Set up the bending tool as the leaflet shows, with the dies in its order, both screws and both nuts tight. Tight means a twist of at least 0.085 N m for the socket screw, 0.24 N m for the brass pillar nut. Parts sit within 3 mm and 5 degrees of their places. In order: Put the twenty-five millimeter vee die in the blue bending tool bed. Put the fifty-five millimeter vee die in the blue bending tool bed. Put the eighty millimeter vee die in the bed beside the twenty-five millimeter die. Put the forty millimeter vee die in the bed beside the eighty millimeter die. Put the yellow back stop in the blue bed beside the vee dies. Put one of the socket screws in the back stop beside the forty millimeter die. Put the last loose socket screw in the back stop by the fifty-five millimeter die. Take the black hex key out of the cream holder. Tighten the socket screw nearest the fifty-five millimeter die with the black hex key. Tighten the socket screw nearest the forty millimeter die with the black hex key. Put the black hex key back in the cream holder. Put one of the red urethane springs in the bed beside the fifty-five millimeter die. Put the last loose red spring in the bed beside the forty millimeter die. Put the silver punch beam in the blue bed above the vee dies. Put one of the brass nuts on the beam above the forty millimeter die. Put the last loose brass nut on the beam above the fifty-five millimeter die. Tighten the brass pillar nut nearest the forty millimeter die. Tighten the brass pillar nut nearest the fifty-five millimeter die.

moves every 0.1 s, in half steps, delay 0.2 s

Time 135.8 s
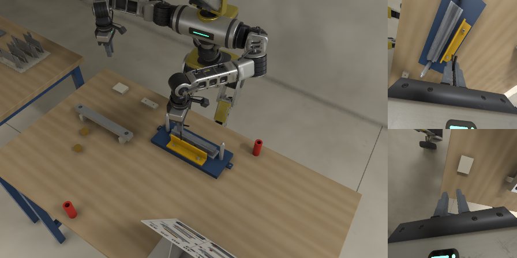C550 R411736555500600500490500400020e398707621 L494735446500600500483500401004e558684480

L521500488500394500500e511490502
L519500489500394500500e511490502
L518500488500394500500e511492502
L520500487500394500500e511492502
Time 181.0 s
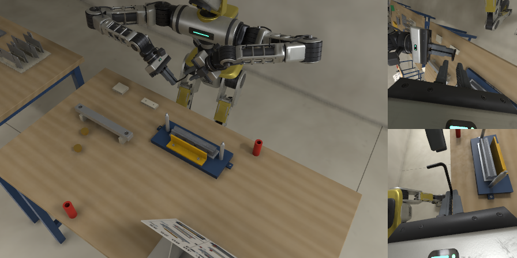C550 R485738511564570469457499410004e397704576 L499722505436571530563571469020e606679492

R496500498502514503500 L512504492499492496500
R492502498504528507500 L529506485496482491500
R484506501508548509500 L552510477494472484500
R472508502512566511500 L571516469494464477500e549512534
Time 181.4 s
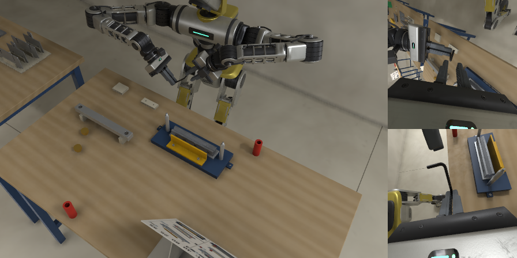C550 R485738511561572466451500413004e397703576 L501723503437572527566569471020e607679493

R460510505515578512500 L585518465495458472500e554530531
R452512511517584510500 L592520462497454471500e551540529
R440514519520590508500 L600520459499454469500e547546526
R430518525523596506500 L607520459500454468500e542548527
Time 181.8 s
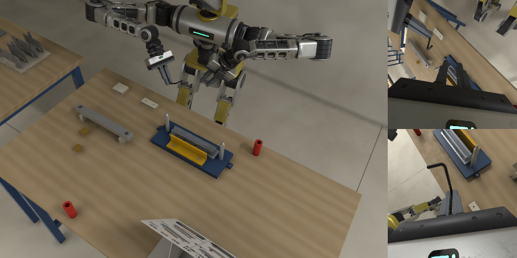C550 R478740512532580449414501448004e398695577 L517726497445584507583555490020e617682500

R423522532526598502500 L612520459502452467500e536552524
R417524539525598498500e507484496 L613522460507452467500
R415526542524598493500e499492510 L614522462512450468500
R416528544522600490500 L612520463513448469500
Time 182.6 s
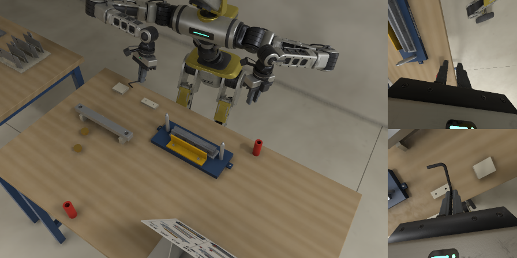C550 R444750527478596481441502581004e399690578 L564734480490599494581512557020e632702511

R456530527504596478500e487526552 L524504493506488491500
R467530520500594478500e489528551 L509502499
R477534513497582481500e495526542
R488536508497564485500 L500500500
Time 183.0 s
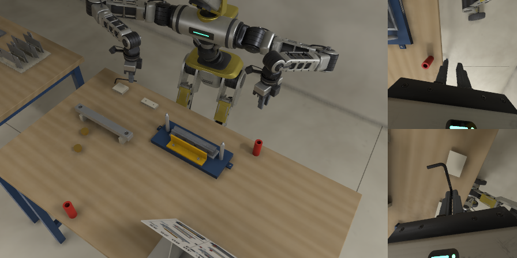C550 R434756533487599499503501600004e395696590 L573736478499600500572500570020e633704511

R495536503496542491500
R498534501497522495500
R498528501499508498500
R500520500500502500500
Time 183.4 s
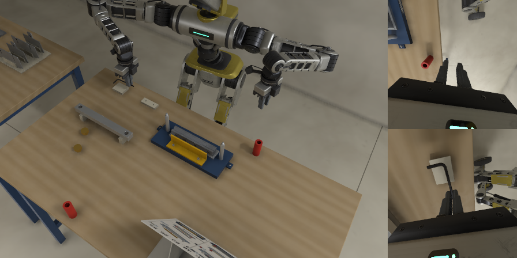C550 R430765535499600500552500585004e394701597 L573736478500600500572500570020e633704511

R500510500
R500504500
hold
hold
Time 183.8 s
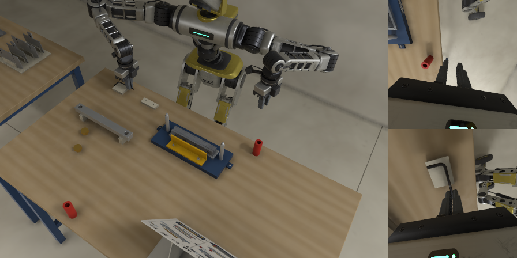C550 R430769535499600500554500584004e394703597 L573736478500600500572500570020e633704511

R500502500
R500506500
R500510500
R500510500
R500510500
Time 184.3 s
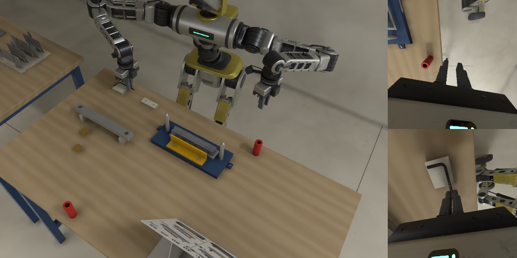C550 R430770536500600500554500584004e394703597 L573736478500600500572500570020e633704511

R500508500
hold
hold
hold
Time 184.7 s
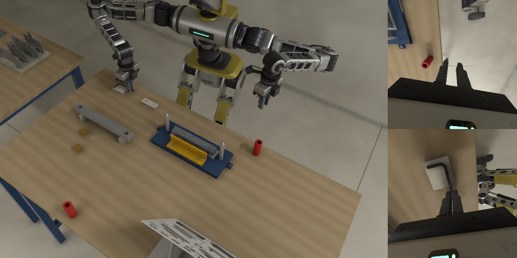C550 R430772536499600500554500584004e394704596 L573736478500600500572500570020e633704511

R500500500500500500514
hold
hold
hold
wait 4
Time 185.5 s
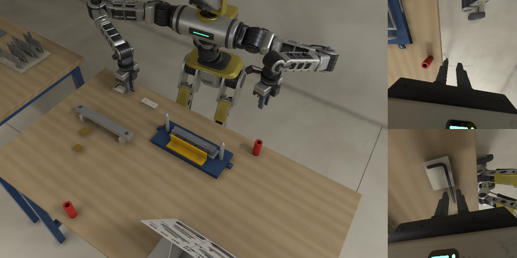C550 R430772536499600500554500584018e394704596 L573736478500600500572500570020e633704511

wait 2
R500490500
R500478500
R500460500
R498444501
R494434506
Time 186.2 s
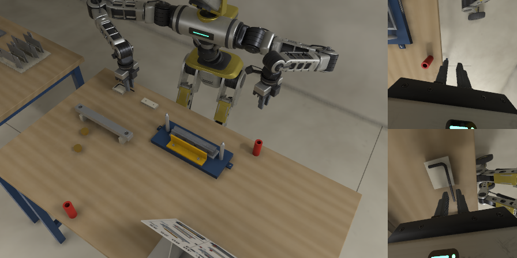C550 R430770536499600500554500584018e394704597 L573736478500600500572500570020e633704511

R491434508
R493446507
R494462506e502482511
R495480503e502488506
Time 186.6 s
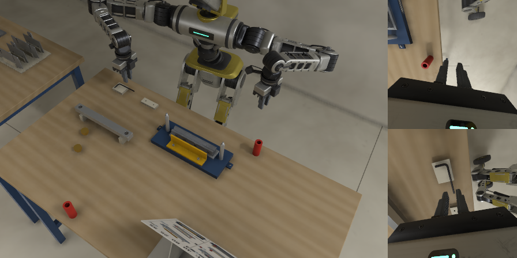C550 R429756537499600500554501584018e394701600 L573736478500600500572500570020e633704511

hold
hold
hold
B501500501
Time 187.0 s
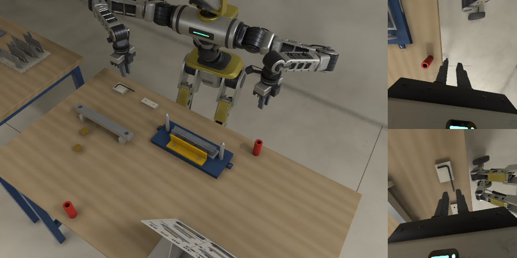C550 R428751537499600500554500584018e395699601 L573736478500600500572500570020e633704511

B505500509
B513500524
R501500497 L502500499500498500500 B523501540
B531502552
R502500496 B536502561
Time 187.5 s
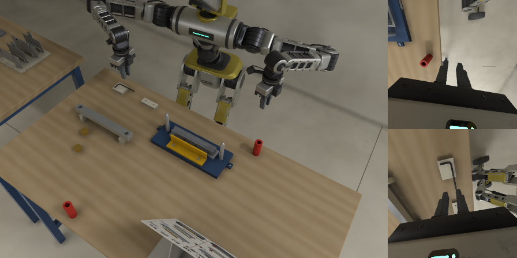C550 R429751534499600500552500585018e393699595 L575736478500600500570500571020e634704513

B538502566
B537502566
B534502561
B529502552
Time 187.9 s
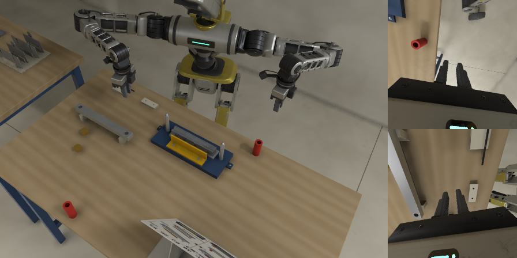C550 R434751505499600500537500593018e388698556 L587736474500600500557500582020e640704520

B522501539
R499500502 B514500523
hold
L498500500
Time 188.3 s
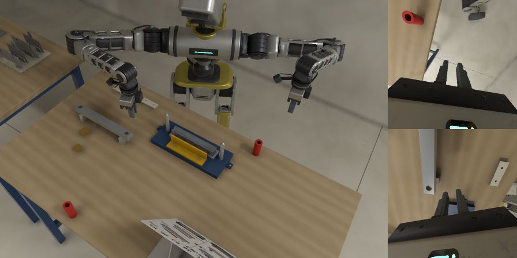C550 R445751475499600500519500598018e390698522 L602736474500600500540500592020e644704527

R498500502
hold
hold
hold
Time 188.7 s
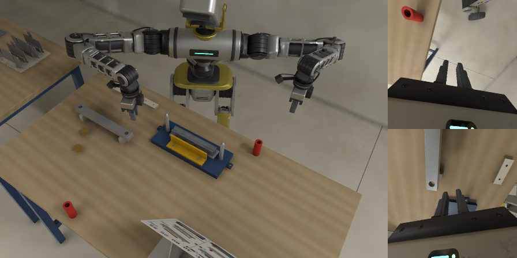C550 R445751474499600500518500598018e390699520 L602736474500600500539500592020e645704527

R491498487501490504500 L488502490500496500500
R481494469500480510500 L471506477500490500536
R468490443499466516500 L451512461500484500500
R454488424500454522538 L434514448500480500500
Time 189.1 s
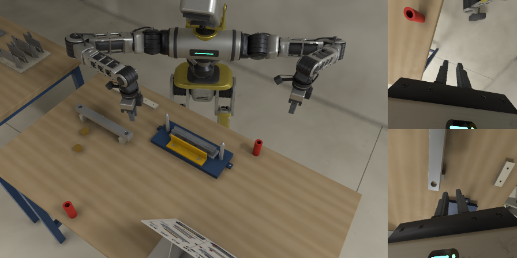C550 R444750472497600500513500599018e390698519 L600736472500600500537500593026e644703526

R444488407497446525500 L420520437500476500500
R440488394495444526500 L413526432500474500500
R438490388491444526500e521486465 L415534436498476500500e442448416
R440492388489444525500e519488472 L427540443498478502500e443464428
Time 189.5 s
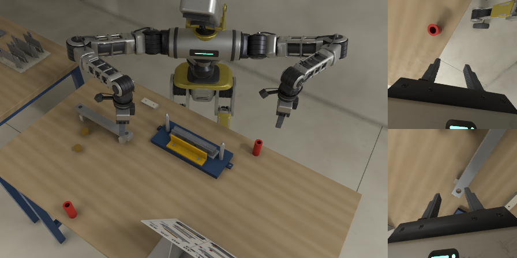C550 R434748453481598495477501597056e394696511 L585740460501600501521499598056e638690512

R440492388484444524500e514496479 L447542460498484502500
R442496385482446522500 L466542472498490500500
R442498385482446520500 L483532485498494500500
R444500383479444519500 L495520495
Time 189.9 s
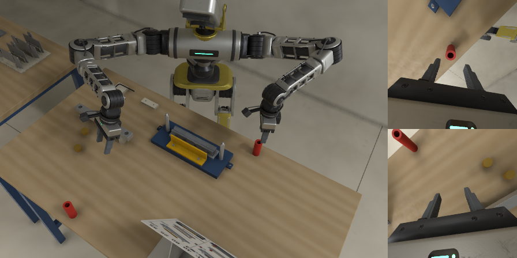C550 R420746429470592476439500579056e399694504 L571749449500600501507499600056e626682496

R446502384475444515500 L500508500
R450504386474442513500
R453508391473442509500 L500500500
R460514402473446508500
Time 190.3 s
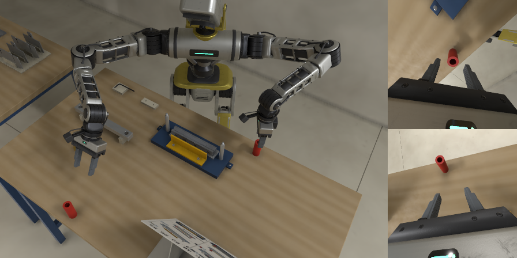C550 R408747403474583451412500547056e401697500 L570753448500600500505500600056e624683493

R470520422479460506500
R481522445484472503500
R489518467490486502500
R495514487494496501500
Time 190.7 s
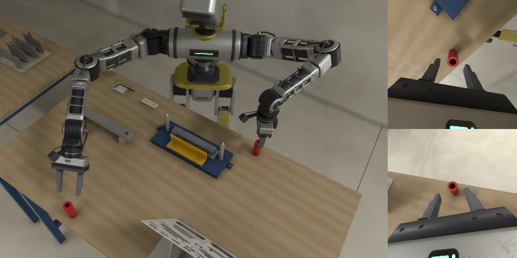C550 R401750384491573433401500513056e404705494 L569753448500600500505500600056e624683493

R499508496
hold
hold
hold
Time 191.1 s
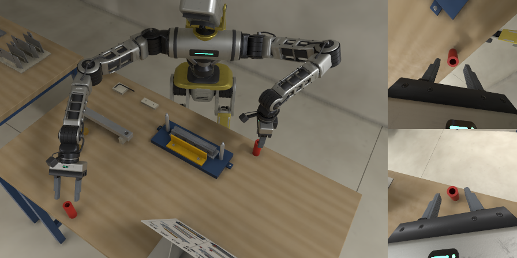C550 R400753381493571430400500509056e406708492 L570753448500600500505500600056e624683493

hold
R501506496
R500514492
R500520488
R499524486
R500528488
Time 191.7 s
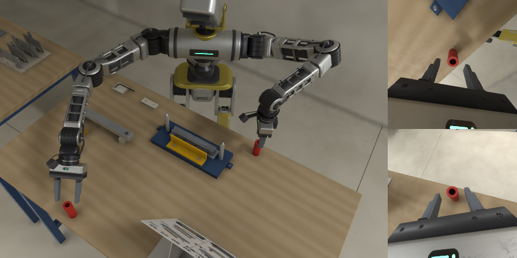C550 R400755380493571430400500509056e407709491 L570753448500600500505500600056e624683493

R500526490
R498520492
R501514494
R499508496
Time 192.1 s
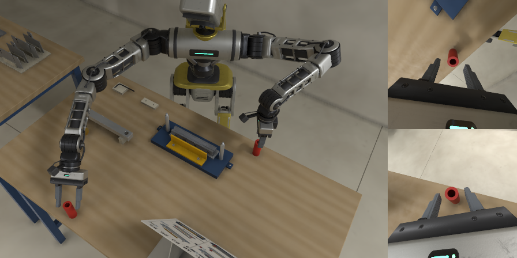C550 R399760378493571430400500509056e410713488 L570753448500600500505500600056e624683493

hold
hold
hold
R500500500500500500460
R500500500500500500460
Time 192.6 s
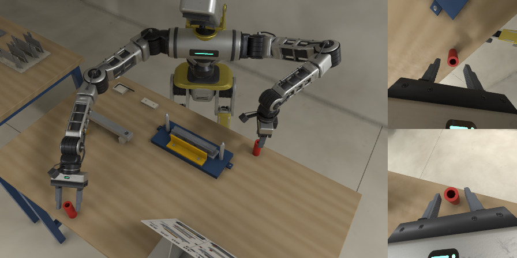C550 R399762377493571430400500509056e412714486 L570753448500600500505500600056e624683493

R500500500500500500460
R500500500500500500490
R500500500500500500490
R500500500500500500490
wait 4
R501492504
R502480508
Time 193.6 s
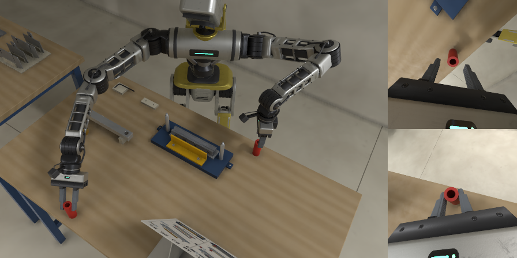C550 R399762377493571430400500509029e412714486 L570753448500600500505500600056e624683493

R503464514
R505454524500496500500e471466526 Le500500500
R517446535500488500500
R532442547500480498500
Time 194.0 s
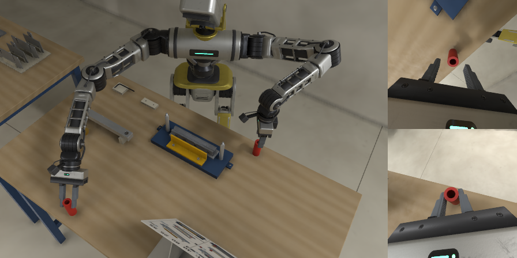C550 R400759378493571430400500509029e409711489 L570753448500600500505500600056e624683493

R548444558502472498500
R561448567502464500500
R570452575500458500500
R576456581500456500500
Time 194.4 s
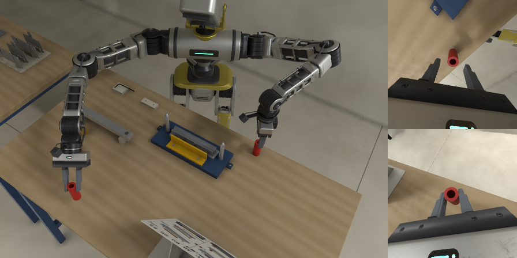C550 R406746388503571429400500495029e400705499 L570753448500600500505500600056e624683493

R578460584500456500500
R580464584502458500500
R578466584502458498500
R579466586500458498500
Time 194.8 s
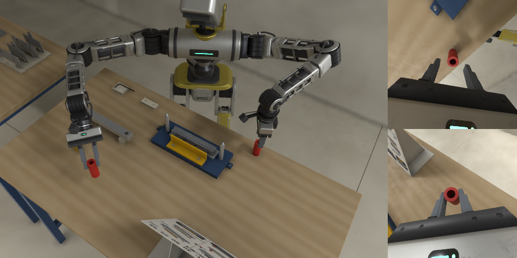C550 R422736406525571434407499465029e392703513 L570753448500600500505500600056e624683493

R579468588500458500500
R579472588500458500500
R579476588502458500500
R580478590502458500500e496492519
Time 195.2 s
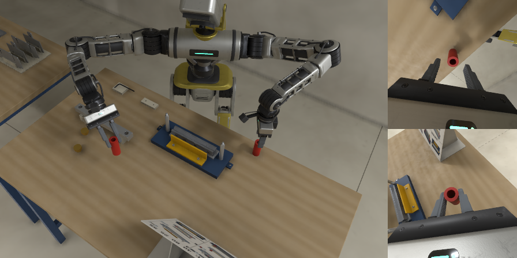C550 R437730423542570443419500441029e389704521 L570753448500600500505500600056e624683493

R580480592500458500500
R578482592500456498500
R578486592502454498500
R578492592502452500500
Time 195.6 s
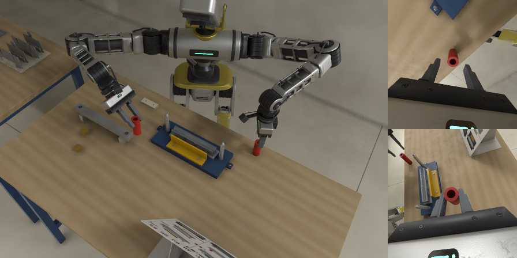C550 R455725442557571458441499419029e388703526 L570753448500600500505500600056e624683493

R570500584500456500500
R558510572500460500500
R541518553502470498500
R527522531502482498500
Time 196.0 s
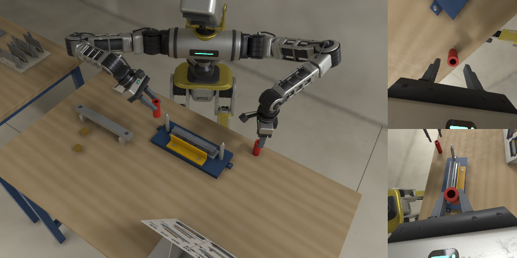C550 R473723465568571482475499403029e388703525 L570753448500600500505500600056e624683493

R513520514500490500500
R503516504
R500510500
hold
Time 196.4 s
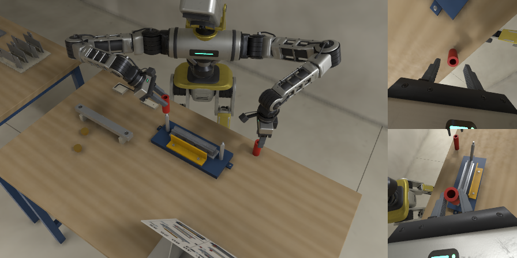C550 R480727473570571494491500400029e388704523 L570753448500600500505500600056e624683493

hold
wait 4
R500504500
R500510502
R500516502
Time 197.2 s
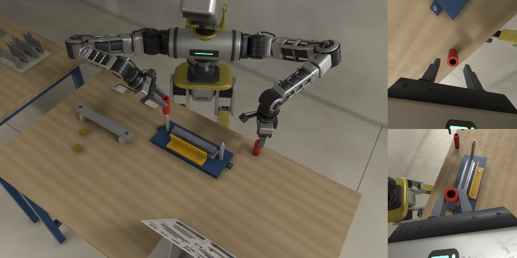C550 R480728473570571494491500400029e388704523 L570753448500600500505500600056e624683493

R500518500
R500520500
R500520500
R500518500
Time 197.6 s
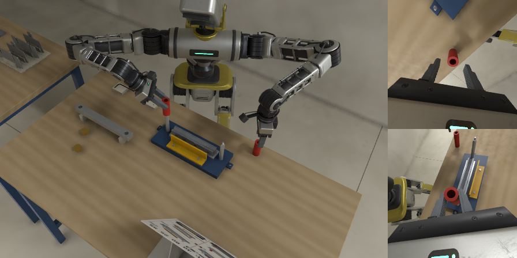C550 R480731473570571494491500400029e388705524 L570753448500600500505500600056e624683493

R500514500
R500508500
hold
hold
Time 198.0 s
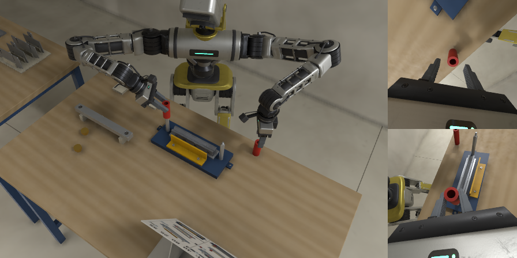C550 R480735473570571494491500400029e388706524 L570753448500600500505500600056e624683493

R500514500
R500532500
R500546500
R500554500e499504506
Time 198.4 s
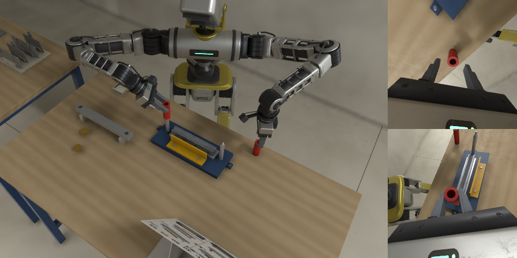C550 R480737473570571494491500400029e388706524 L570753448500600500505500600056e624683493

R500558500
R498556500
R498550500
R500538498
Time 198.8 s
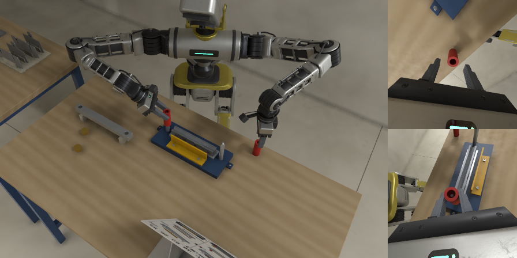C550 R480748473571571494491500400029e388708525 L570753448500600500505500600056e624683493

R500524500
R500514500
hold
hold
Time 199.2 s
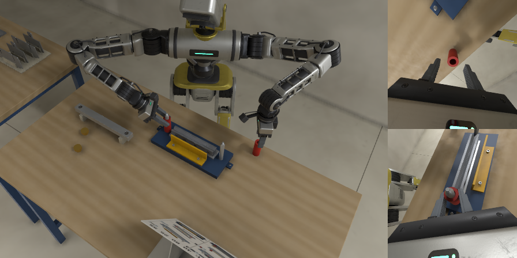C550 R480757473571571494491500400029e388710524 L570753448500600500505500600056e624683493

R500502500500500500516
hold
hold
hold
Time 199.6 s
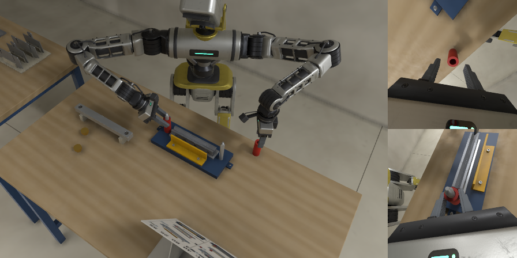C550 R480758473571571494491500400043e388710525 L570753448500600500505500600056e624683493

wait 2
L500508500
L498516502
L500522502
L500526502
L500530500
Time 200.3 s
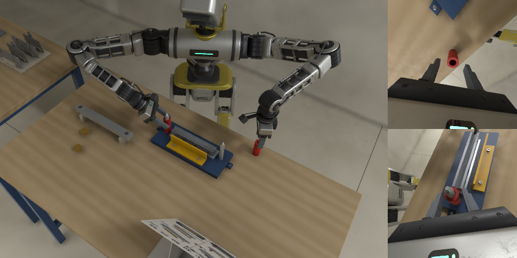C550 R480758473571571494491500400045e388710524 L569755448500600500505500600056e624684492

L500528500
L500522500e505522495
L500516500e505524495
L500510500
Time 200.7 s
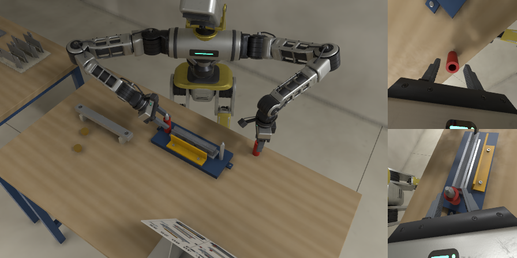C550 R480758473571571494491500400045e388710525 L569761449500600500505500600056e624686491

hold
hold
hold
L500500500500500500460
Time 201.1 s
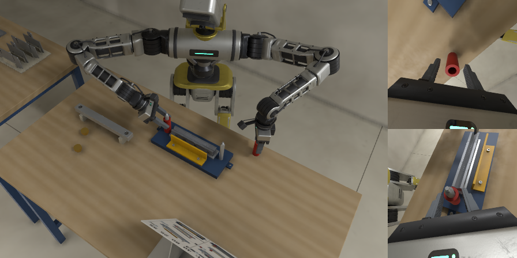C550 R480758473571571494491500400045e388710524 L569763449500600500505500600056e625689490

L500500500500500500460
L500500500500500500460
L500500500500500500490
L500500500500500500490
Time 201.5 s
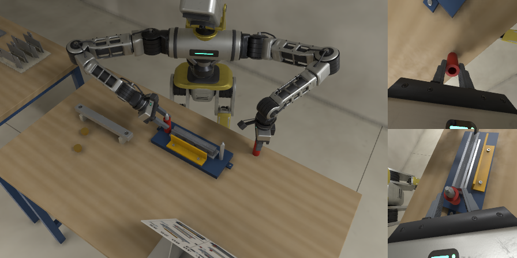C550 R480758473571571494491500400045e388710525 L569763449500600500505500600028e625689490

L500500500500500500490
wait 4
R500490500 L500488500
R500478500 L500476500
R500462500 L498460498
R500450500 L493444497
R498438500 L481430496500502500500
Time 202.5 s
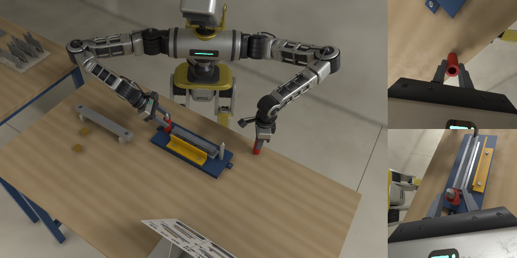C550 R480754473570571494491500400045e388710525 L569759449500600500505500600028e625688491

R494432501500502502500 L465422491500506500500
R480438500502506508500 L446418484500508500500e455454479
R460450502503508516513 L429420480502510500500
R431466504505514524500 L415426474500512500500
